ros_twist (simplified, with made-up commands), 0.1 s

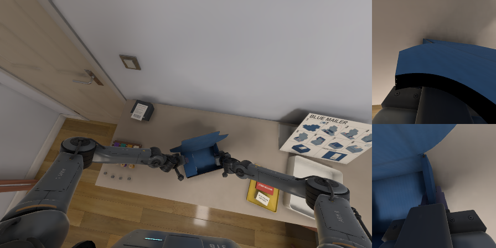R 384 -195 891, 42 15 -90, 33 -94 0, 14. L 311 26 948, 18 -37 -91, 30 -86 41, 33. Base. Head 5 69. Camera 216 5 1842, 36 3 -93, 9 -100 0

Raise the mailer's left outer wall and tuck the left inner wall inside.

right_twist: {linear: {x: 0.000, y: 0.000, z: 0.000}, angular: {x: 0.00, y: 0.00, z: 0.00}}
right_gripper: {position: 0.007}
left_twist: {linear: {x: -0.007, y: -0.002, z: -0.040}, angular: {x: 0.61, y: -0.19, z: 0.12}}
left_gripper: {position: 0.033}
cmd_vel: {linear: {x: 0.000, y: 0.000}, angular: {z: 0.00}}
head: {pan: 0.00, tilt: 0.00}
